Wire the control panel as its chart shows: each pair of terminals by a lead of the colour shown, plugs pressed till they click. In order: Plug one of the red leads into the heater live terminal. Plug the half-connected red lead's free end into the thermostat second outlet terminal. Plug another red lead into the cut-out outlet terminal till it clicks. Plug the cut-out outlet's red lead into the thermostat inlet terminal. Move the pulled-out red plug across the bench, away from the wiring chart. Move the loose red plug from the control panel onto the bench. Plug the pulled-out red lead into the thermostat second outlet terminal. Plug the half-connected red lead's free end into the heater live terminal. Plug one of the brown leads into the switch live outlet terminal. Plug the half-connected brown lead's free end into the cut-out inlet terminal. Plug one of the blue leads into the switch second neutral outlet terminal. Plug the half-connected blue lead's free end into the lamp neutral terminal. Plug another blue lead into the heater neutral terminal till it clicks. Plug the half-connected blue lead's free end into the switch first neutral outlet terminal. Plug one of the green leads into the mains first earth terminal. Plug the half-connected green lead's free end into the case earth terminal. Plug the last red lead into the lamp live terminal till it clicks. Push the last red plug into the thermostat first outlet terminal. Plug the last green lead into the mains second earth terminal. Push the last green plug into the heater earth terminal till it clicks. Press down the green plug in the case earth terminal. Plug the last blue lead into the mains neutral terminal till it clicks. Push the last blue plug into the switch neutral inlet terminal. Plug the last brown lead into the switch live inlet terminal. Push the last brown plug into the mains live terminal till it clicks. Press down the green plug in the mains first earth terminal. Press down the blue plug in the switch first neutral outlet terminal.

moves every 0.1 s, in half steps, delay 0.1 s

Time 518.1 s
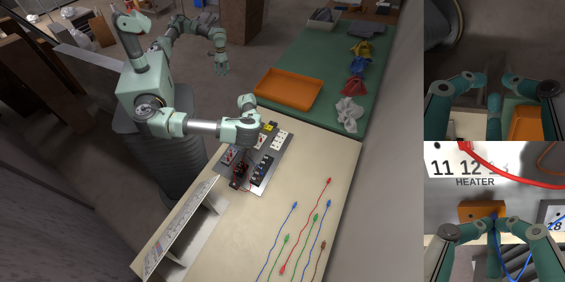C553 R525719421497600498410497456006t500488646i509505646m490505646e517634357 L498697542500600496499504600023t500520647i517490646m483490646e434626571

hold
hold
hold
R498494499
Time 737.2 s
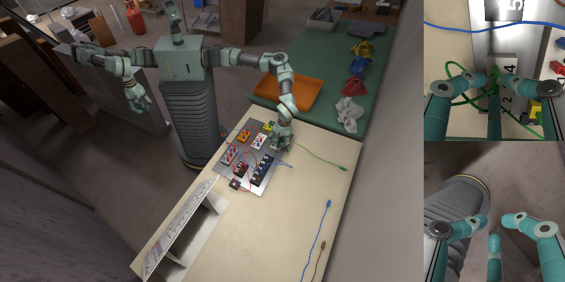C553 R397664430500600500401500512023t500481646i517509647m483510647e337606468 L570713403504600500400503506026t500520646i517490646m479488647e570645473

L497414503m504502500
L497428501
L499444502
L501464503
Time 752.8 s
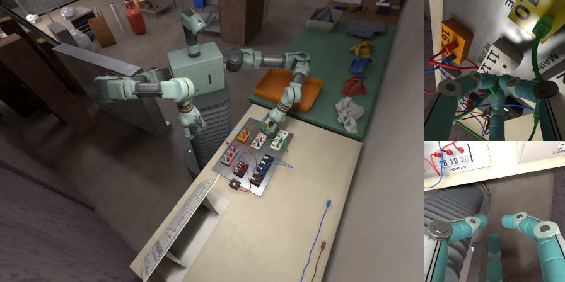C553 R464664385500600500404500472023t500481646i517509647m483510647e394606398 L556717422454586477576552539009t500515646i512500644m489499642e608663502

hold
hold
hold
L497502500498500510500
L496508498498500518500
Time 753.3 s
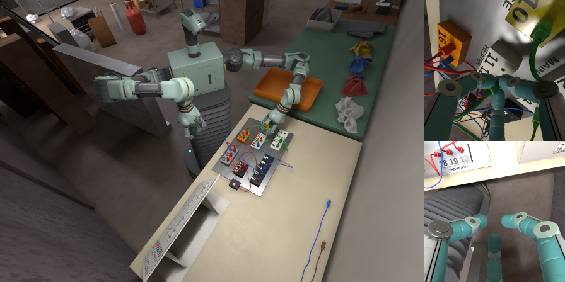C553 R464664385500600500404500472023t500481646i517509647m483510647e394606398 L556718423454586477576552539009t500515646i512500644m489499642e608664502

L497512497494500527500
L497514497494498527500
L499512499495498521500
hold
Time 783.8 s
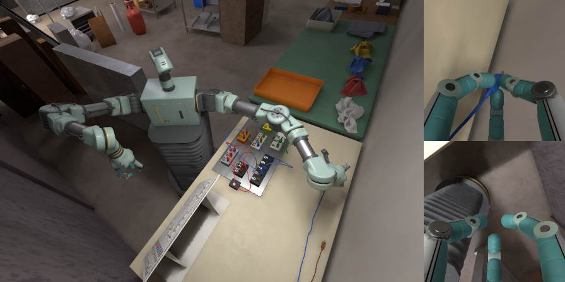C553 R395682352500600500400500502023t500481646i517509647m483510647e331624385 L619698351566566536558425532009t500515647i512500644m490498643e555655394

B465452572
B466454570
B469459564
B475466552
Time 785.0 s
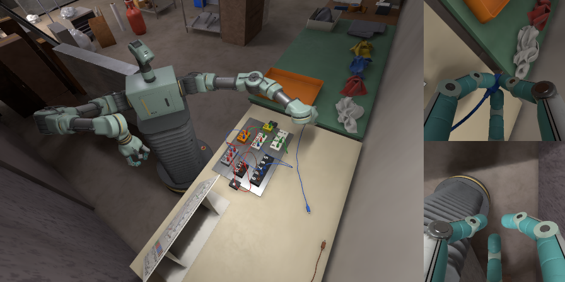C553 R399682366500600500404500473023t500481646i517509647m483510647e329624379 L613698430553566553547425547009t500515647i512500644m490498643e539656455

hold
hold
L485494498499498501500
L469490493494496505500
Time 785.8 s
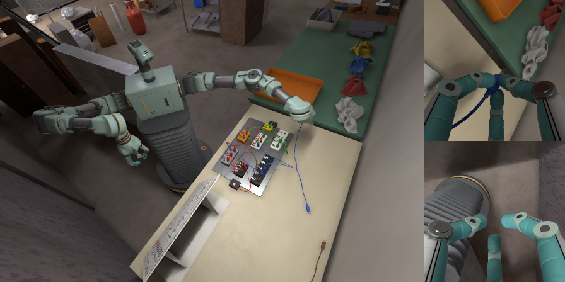C553 R399682366500600500404500473023t500481646i517509647m483510647e329624379 L607697428546574549550433554009t500515647i512500644m490498643e538653456

L456492491463488531500
L456492491463488531500
L455494490463492531500
L455494490461492531500
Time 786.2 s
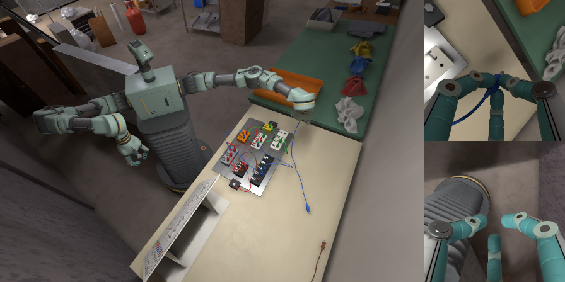C553 R399682366500600500404500473023t500481646i517509647m483510647e329624379 L600697425529589536556454569009t500515647i512500644m490498643e539652459

L455496490461494531500
L455498490461494531500
L456500491461494531500
L456504491459494530500
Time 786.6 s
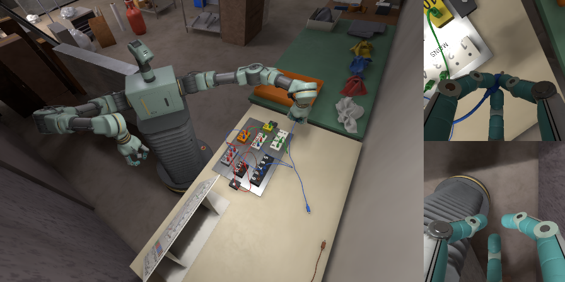C553 R399682366500600500404500473023t500481646i517509647m483510647e329624379 L592697422510598514559483579009t500515647i512500644m490498643e541652467

L456508491459496530500
L458514493461496528500
L462518494461496528500
L465524494459496530500
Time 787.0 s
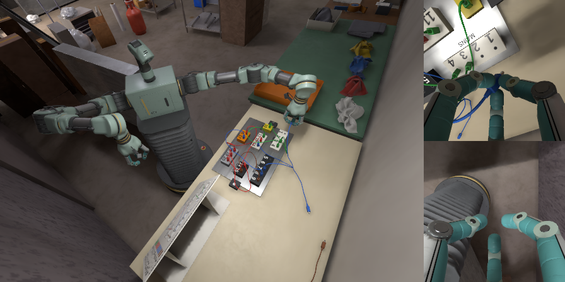C553 R399682366500600500404500473023t500481646i517509647m483510647e329624379 L586699420496600495558506581009t500515647i512500644m490498643e543656474

L472530496458496528500
L477536499458498528500
L486542502458498528500
L493546504459498527500
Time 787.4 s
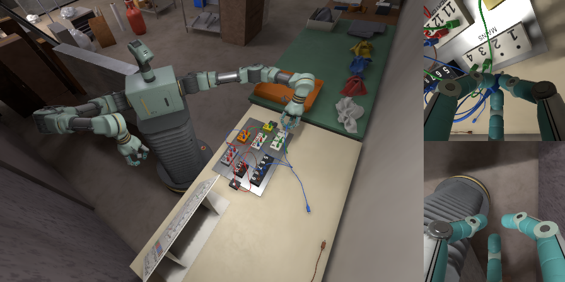C553 R399682366500600500404500473023t500481646i517509647m483510647e329624379 L582705419481595474554532578009t500515647i512500644m490498643e544663483

L496554504468496521500
L498560504480498513500
L497556503
L497546503
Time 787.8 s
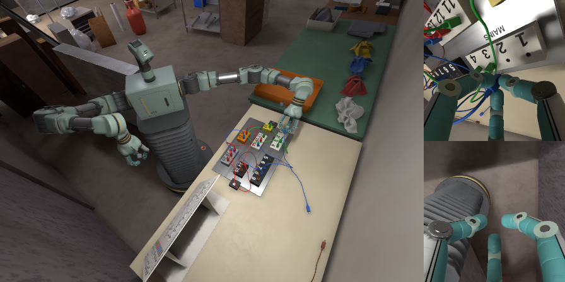C553 R399682366500600500404500473023t500481646i517509647m483510647e329624379 L581715419471586458548551571009t500515647i512500644m490498643e544669489

L497528503
hold
hold
hold
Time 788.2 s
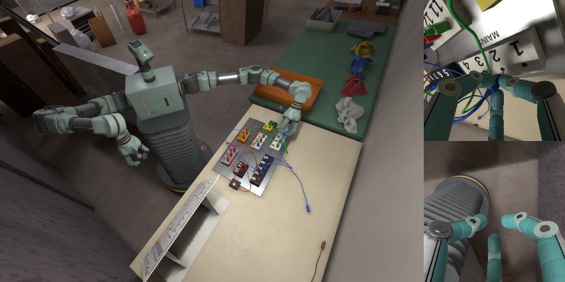C553 R399682366500600500404500473023t500481646i517509647m483510647e329624379 L581719419471586458548551571009t500515647i512500644m490498643e544670490

hold
L496498501490500501500
L496502501481500504500
L496504504473500506500
L497506506471500507500
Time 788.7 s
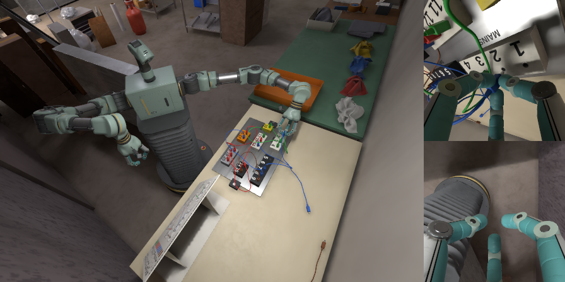C553 R399682366500600500404500473023t500481646i517509647m483510647e329624379 L581719419470582452547557567009t500515647i512500644m490498643e544671492

L498504504479498506500
L497504503
L499502501
L496504501
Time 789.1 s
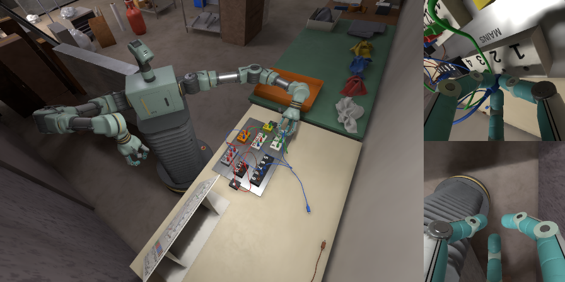C553 R399682366500600500404500473023t500481646i517509647m483510647e329624379 L581720419468577444545564562009t500515647i512500644m490498643e544672495

L496504501
L496506501
L497508503t500501500
L499510501
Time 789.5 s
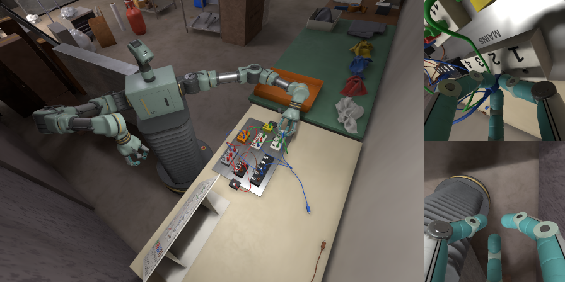C553 R399682366500600500404500473023t500481646i517509647m483510647e329624379 L581721419468576444545565562009t500515647i512499644m490498642e544672495

Lt500501499
Lt500501499
hold
hold
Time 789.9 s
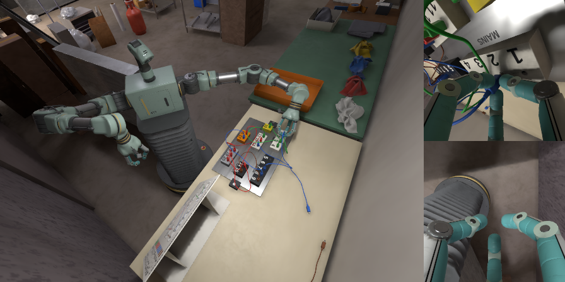C553 R399682366500600500404500473023t500481646i517509647m483510647e329624379 L581722419468576444545565562010t500516646i512499644m490497642e544672495

hold
L497508503
L497512503
L498514504
L498516504
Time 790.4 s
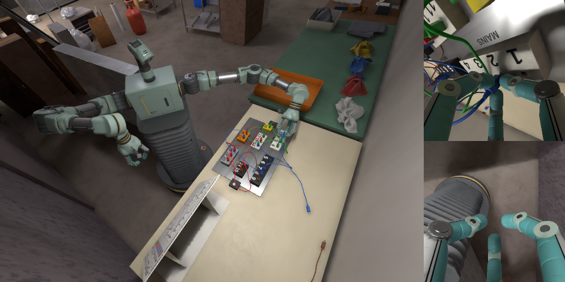C553 R399682366500600500404500473023t500481646i517509647m483510647e329624379 L581722419468576444545565561010t500516646i512498644m490497642e544672495

L500516503
L500516503
hold
hold
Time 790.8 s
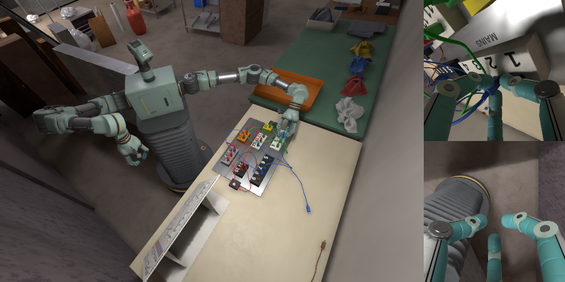C553 R399682366500600500404500473023t500481646i517509647m483510647e329624379 L581723419467576443545565561011t500516646i512497644m490496642e544673495

hold
L499506501t500499501i488503495m511504495
L497498500506502497500t500500501i496501498m504502498
L496492498514502492500t500501500i501500500m499500500
L495488494527502485500t500503499i502499500m499499500
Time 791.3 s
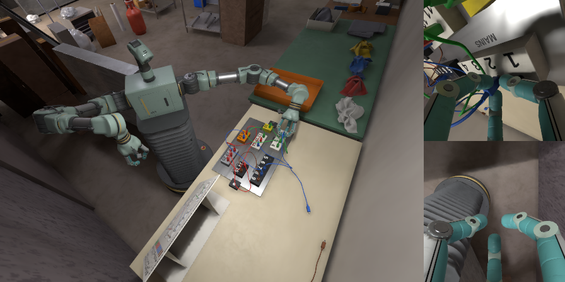C553 R399682366500600500404500473023t500481646i517509647m483510647e329624379 L581723419468576444545565562011t500516646i512496644m489496643e544673495

L493482493536500480500m499499500
L492476491541500476500t500502500
L490474493542498475500
L492474494543498473500
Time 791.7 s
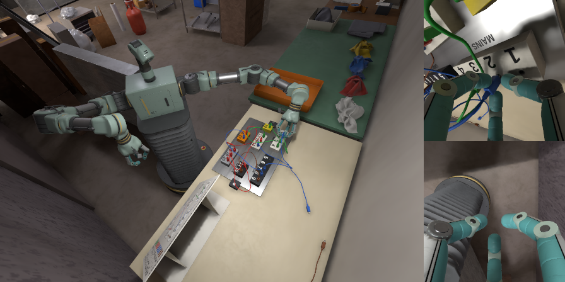C553 R399682366500600500404500473023t500481646i517509647m483510647e329624379 L581722419476588460551547572016t500519646i514495644m487495643e544670491

L495476494543498473500
L493476493542498475500
L493478493543498476500t500501500i502497501m498498501
L493478493541498476500t500502501i503496502m496497503
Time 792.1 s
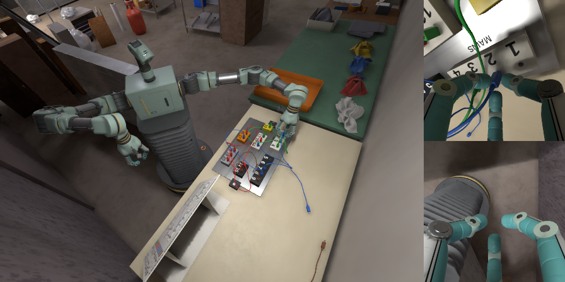C553 R399682366500600500404500473023t500481646i517509647m483510647e329624379 L580719418487597479555525580016t500519646i514495644m487495643e545668487

L493482495530498483500i503496502m496496503
L496488498i503497502
Li502498501m498498501
hold
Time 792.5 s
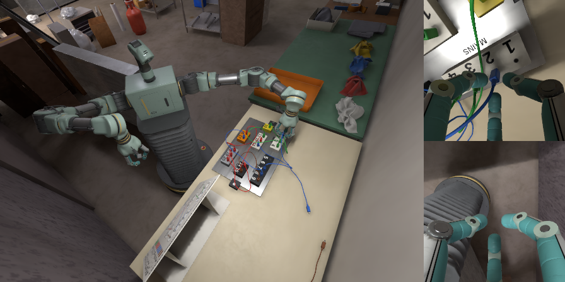C553 R399682366500600500404500473023t500481646i517509647m483510647e329624379 L580717418498600496555504583023t500521647i517491646m484491646e544666480

hold
hold
L494498500t500494499i493503500m504502500
L493502501t500494499i491504500
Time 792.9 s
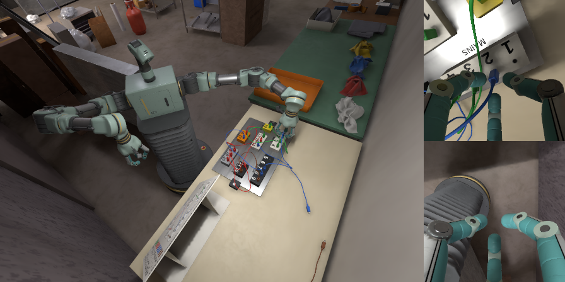C553 R399682366500600500404500473023t500481646i517509647m483510647e329624379 L580717418498600497555503583025t500521647i518490646m483490646e544665479

Lt500495500i496502500
Lt500496501i496502500m504502501
Lt500496500m504502500
Lm504502500
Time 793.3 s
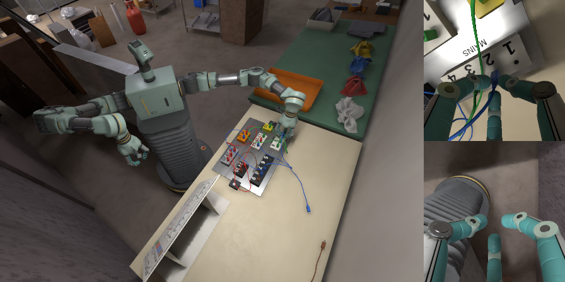C553 R399682366500600500404500473023t500481646i517509647m483510647e329624379 L580718418498600497555503583012t500514647i511493647m487493647e544666480

L498496504t500495497i493504496m507504496
Lt500499500i499501500m501500500
L500498506t500496498i494504497m505503497
L500498503t500493496i490506494m510506494
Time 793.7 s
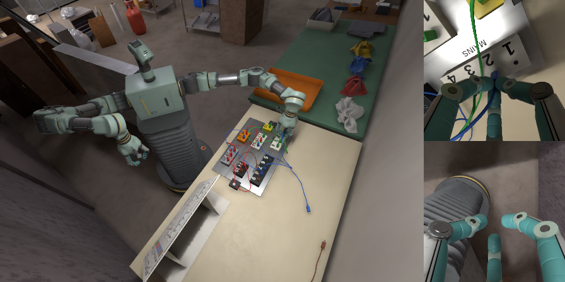C553 R399682366500600500404500473023t500481646i517509647m483510647e329624379 L580718418498600497555503583004t500511646i508495646m491495646e544666480

Lt500491495i488507492m512507492
Lt500492496i489506493m510506494
Lt500493497i490506494
hold
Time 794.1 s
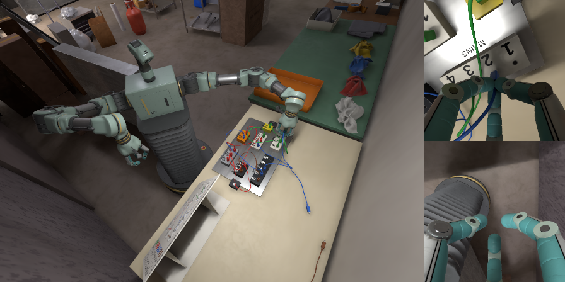C553 R399682366500600500404500473023t500481646i517509647m483510647e329624379 L580718418498600497555503583001t500509645i507496645m492496645e544666480

hold
L496498501i490505494
Lt500494497i491505495m509505495
L494502503m508504495
L496506501i492504495m508504496
L497512503t500495498
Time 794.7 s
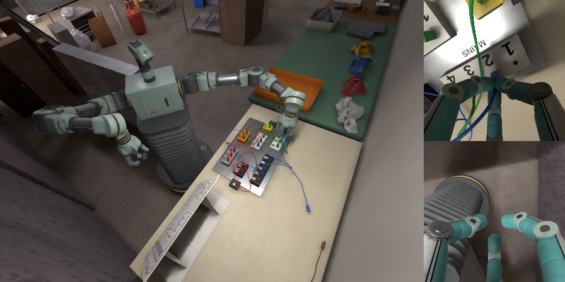C553 R399682366500600500404500473023t500481646i517509647m483510647e329624379 L580718418498600497555503583001t500509645i507496645m492496645e544666480

L497520503i492504496m507504496
L498528504
L498534504
L501530504
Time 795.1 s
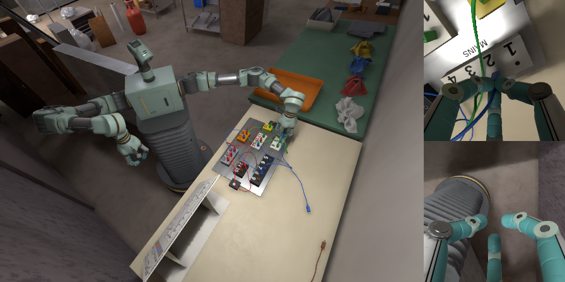C553 R398682366500600500404500473023t500481646i517509647m483510647e329624379 L579719418498600497555504583001t500509645i507496645m492496644e544667480

Lt500494497i492504496m509504496
L501516504t500492496i490505495m510505495
L501506504t500491495i489506494m512506494
L501500504t500490495
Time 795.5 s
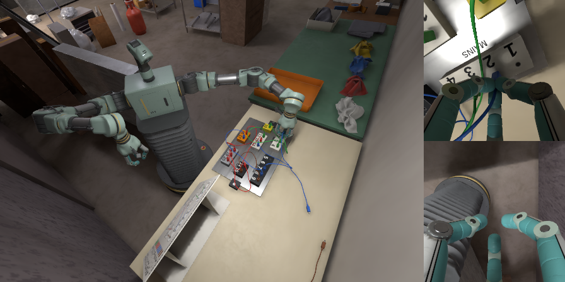C553 R398682366500600500404500473023t500481646i517509647m483510647e329624379 L579719418498600496555504583001t500510645i506497644m492496644e544667480

L501496504i488507493m513507493
L498496504
Li488507493
Lt500491495i489506493m512506493
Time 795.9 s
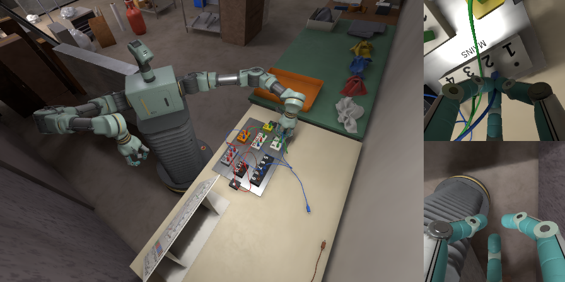C553 R399682366500600500404500473023t500481646i517509647m483510647e329624379 L580719418498600497555504583001t500509645i507497645m492496645e544667480

Lt500492496i490505494m511505494
Lt500493497i491505495m510505495
Lm509505495
Lt500495497i493504496m508504496
Lt500501499i500500499m501500499
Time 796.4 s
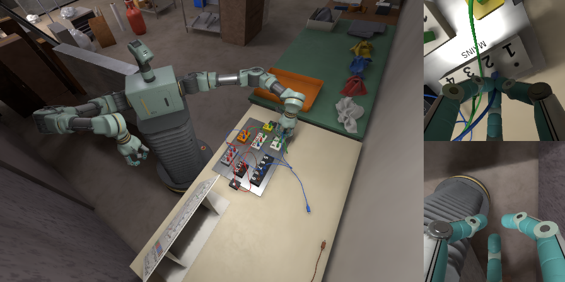C553 R399682366500600500404500473023t500481646i517509647m483510647e329624379 L580719418498600497555503583001t500509646i507496645m492496645e544667480

Lt500508501i507495501m494496501
Lt500509502i510494502m491494502
Lt500509502i510494502m491494502
Lt500504500i505497501m495497501
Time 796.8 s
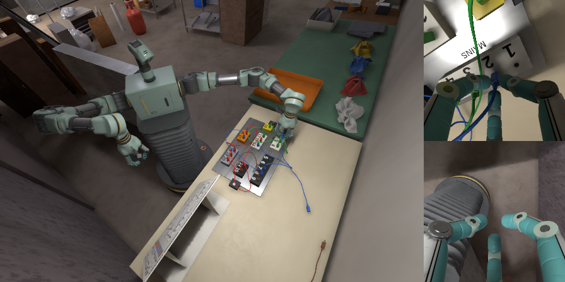C553 R399682366500600500404500473023t500481646i517509647m483510647e329624379 L580719418498600497555503583017t500517647i514492646m486492646e544667480

hold
hold
L499486501
L499470501
L499448501
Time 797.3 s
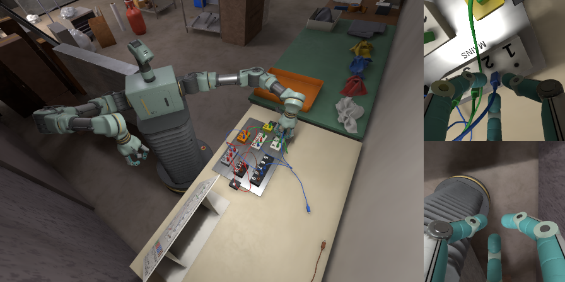C553 R399682366500600500404500473023t500481646i517509647m483510647e329624379 L580719418498600497555503583023t500520646i517490647m483490647e544667480

L497426503
L497414503e495460483
L496412501
L496420501
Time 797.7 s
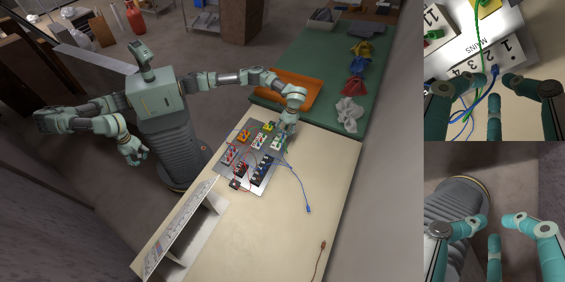C553 R399682366500600500404500473023t500481646i517509647m483510647e329624379 L580710418498600497555503583023t500520646i517490647m483490647e544663479

L497434500
L497454500
hold
hold
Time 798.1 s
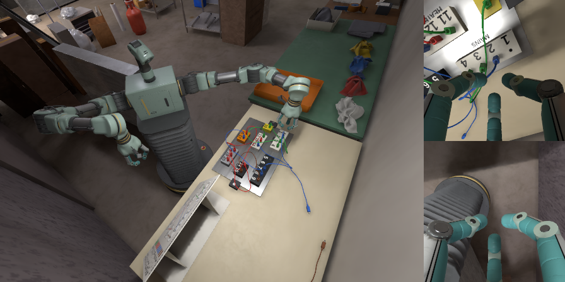C553 R399682366500600500404500473023t500481646i517509647m483510647e329624379 L580699418498600497555504583023t500520646i517490647m483490647e543657477

L497494503
hold
hold
B500503500
B502511500
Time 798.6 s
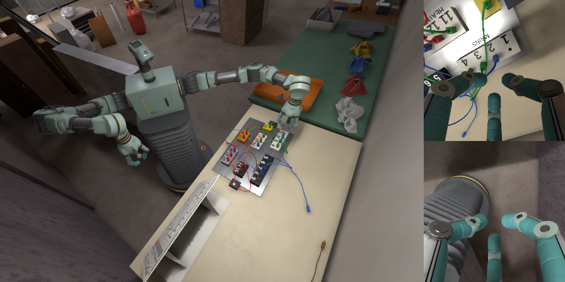C553 R399682366500600500404500473023t500481646i517509647m483510647e329624379 L580698418498600497555503583023t500520646i517490647m483490647e543657477

B505524501
B507537501
B509547501
B511555502
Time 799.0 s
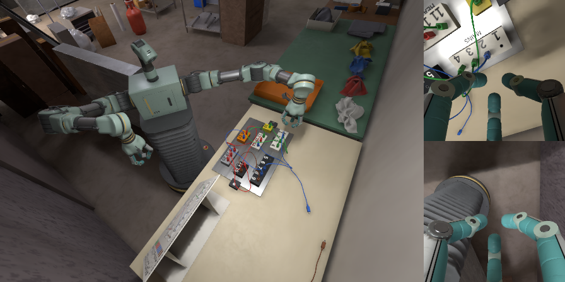C553 R409682367501600500404501473023t500481646i517509647m483510647e344624380 L590697419498600497555503583023t500520646i517490647m483490647e557657478

B512559502
B511560502
B511557501
B510552502
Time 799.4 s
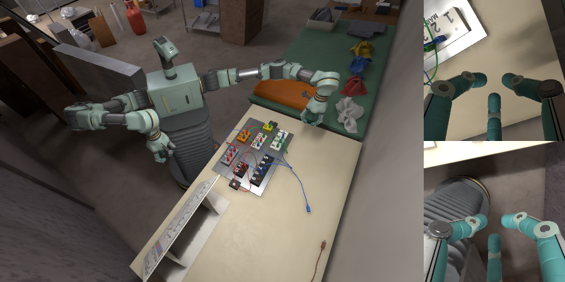C553 R432682369500600500404500473023t500481646i517509647m483510647e362624381 L613699422498600497555503584023t500520646i517490647m483490647e575657480

B508544501
B506533501
B504521501
hold
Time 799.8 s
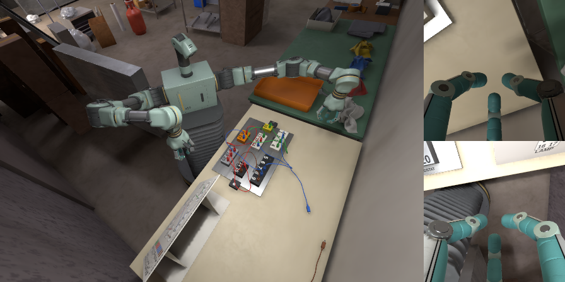C553 R452682371500600500404500472023t500481646i517509647m483510647e380624383 L632699424497600497555504584023t500520646i517490647m483490647e594657483

hold
hold
hold
hold
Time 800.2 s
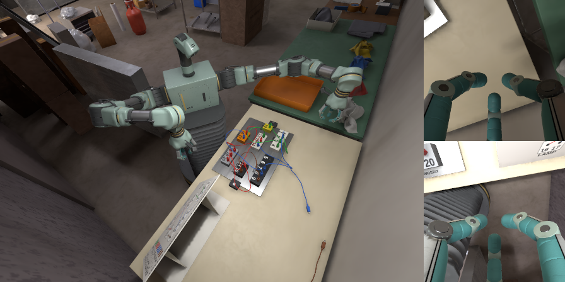C553 R452682371501600500404501472023t500481646i517509647m483510647e383624383 L633697425498600497555503584023t500520646i517490647m483490647e596657483

hold
hold
hold
hold
